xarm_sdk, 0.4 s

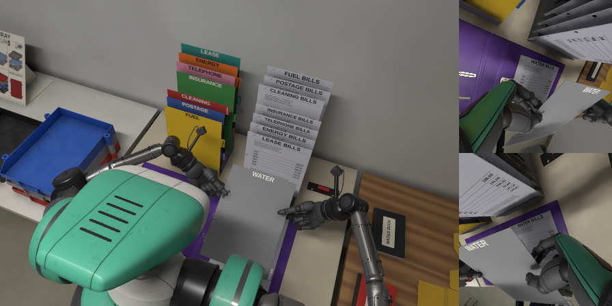R 404 -239 193, -33 90 -27, 42 -12 -90, 24, tips 15 27 124, 24 67 126, 7 67 126, -10 40 66, -21 39 60. L 407 -50 193, -40 -91 -10, -35 5 93, 0, tips 14 -41 124, 26 -51 125, 2 -51 124, -10 -40 61, -20 -37 56. Base. Camera -153 -252 1137, 59 20 -78, 35 -94 2
right.set_servo_cartesian([404.4, -239.0, 192.6, -107.0, -19.6, 25.6])
right.set_gripper_position(214)
right.move_thumb(14.6, 27.4, 124.2)
right.move_index(23.7, 66.7, 125.6)
right.move_middle(6.7, 66.6, 125.5)
right.move_ring(-10.1, 40.3, 66.0)
right.move_little(-21.4, 39.0, 59.7)
left.set_servo_cartesian([407.1, -50.2, 193.1, 96.3, -19.9, -25.6])
left.set_gripper_position(0)
left.move_thumb(14.3, -41.3, 124.0)
left.move_index(25.8, -51.3, 125.1)
left.move_middle(1.6, -51.3, 123.9)
left.move_ring(-9.6, -39.9, 60.5)
left.move_little(-19.9, -37.4, 55.8)
base.move(0.0, 0.0, 0.0)

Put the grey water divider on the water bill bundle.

right.set_servo_cartesian([403.8, -239.2, 193.3, -106.9, -19.6, 25.6])
right.set_gripper_position(186)
right.move_thumb(14.6, 29.4, 124.2)
right.move_index(23.7, 62.7, 125.6)
right.move_middle(6.7, 63.6, 125.5)
right.move_ring(-10.2, 40.4, 65.3)
right.move_little(-21.1, 39.0, 59.8)
left.set_servo_cartesian([407.1, -50.1, 193.2, 96.2, -19.9, -25.6])
left.move_thumb(19.0, -71.7, 108.2)
left.move_index(19.6, -36.3, 118.0)
left.move_middle(5.3, -38.9, 116.9)
left.move_ring(-9.9, -40.2, 61.0)
left.move_little(-19.3, -37.6, 56.2)
